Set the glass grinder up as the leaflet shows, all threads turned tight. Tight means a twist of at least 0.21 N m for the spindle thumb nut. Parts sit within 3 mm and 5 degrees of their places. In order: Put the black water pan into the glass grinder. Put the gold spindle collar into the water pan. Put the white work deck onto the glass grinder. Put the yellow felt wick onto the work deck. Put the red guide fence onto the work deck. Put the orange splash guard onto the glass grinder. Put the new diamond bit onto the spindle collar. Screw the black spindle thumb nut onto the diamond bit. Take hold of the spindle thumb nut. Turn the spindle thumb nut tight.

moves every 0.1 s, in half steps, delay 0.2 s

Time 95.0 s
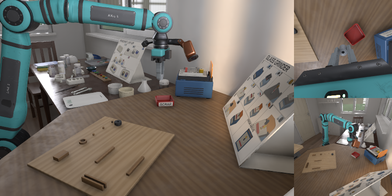C521 R518566486500600500539501592024

R607458602
R607458602
R607460602
R605462601
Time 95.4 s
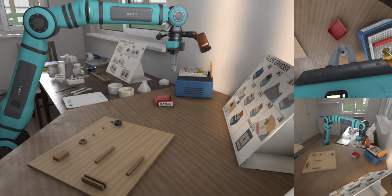C521 R534560501500600500539500592024

R604466599
R601472595
R595488588
R585504580
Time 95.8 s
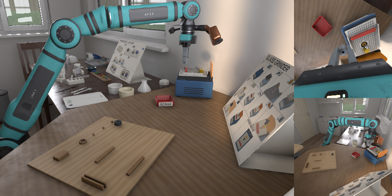C521 R551554517500600500539500592024

R561520561500502500500
R538528538
R516522518
R506512507
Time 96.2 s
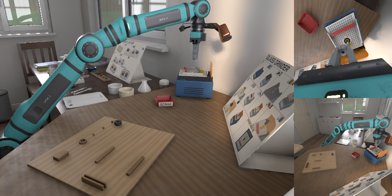C521 R565554530500600500539500592024

hold
hold
hold
hold
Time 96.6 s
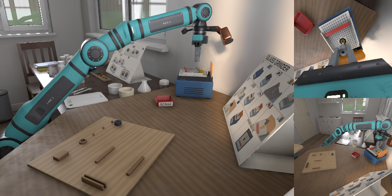C521 R567557532500600500540500592024

hold
hold
R495496496
hold
R495494496
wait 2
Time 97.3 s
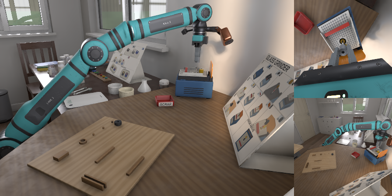C521 R567558532500600500540500592024

hold
R497508497
R497518497
R497528497
R496528498
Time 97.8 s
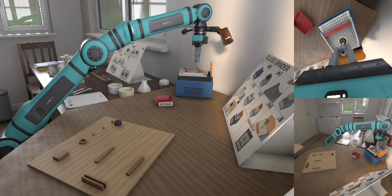C521 R567558532500600500540500592024

R496524498
R496518498
R496516498
R496520498
